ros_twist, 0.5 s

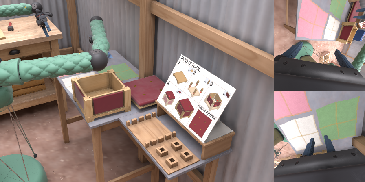R 792 58 200, 0 0 -100, 100 -5 0, 34. L 550 437 251, 13 -64 -76, -1 -77 64, 110. Base. Camera 51 -1788 1103, 42 74 -53, 87 -49 1

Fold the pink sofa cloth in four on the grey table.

right_twist: {linear: {x: 0.000, y: 0.001, z: 0.000}, angular: {x: 0.00, y: 0.00, z: 0.00}}
right_gripper: {position: 0.034}
left_twist: {linear: {x: 0.000, y: 0.001, z: 0.000}, angular: {x: 0.00, y: 0.00, z: 0.00}}
left_gripper: {position: 0.110}
cmd_vel: {linear: {x: 0.009, y: 0.185}, angular: {z: 0.000}}
